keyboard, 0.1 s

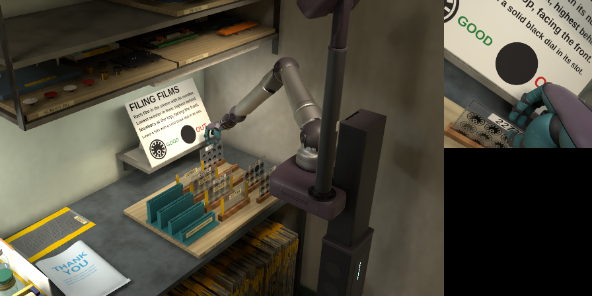R -50 1114 2090, -11 99 9, -74 -15 65, 12, tips 15 33 124, 24 60 125, 7 60 125, -10 41 66, -21 39 60. Camera 1275, 0 48 88, 100 0 0

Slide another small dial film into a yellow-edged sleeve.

> f3 x6 thumb 0 2 0 index 0 -2 0 middle 0 -2 0
